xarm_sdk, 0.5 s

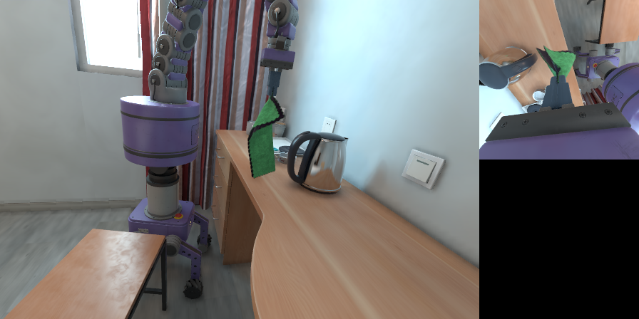R 456 -281 1090, 0 0 -100, -100 -8 0, 4. Base. Camera 352 -1022 1118, 3 94 -35, 99 1 11
arm.set_servo_cartesian([455.9, -281.1, 1090.0, 179.9, -0.1, -85.2])
arm.set_gripper_position(35)
base.move(0.0, 0.0, 0.0)

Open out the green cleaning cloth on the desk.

arm.set_servo_cartesian([455.7, -281.0, 1089.8, 179.9, -0.1, -85.1])
arm.set_gripper_position(47)
base.move(0.2, 0.0, 0.0)
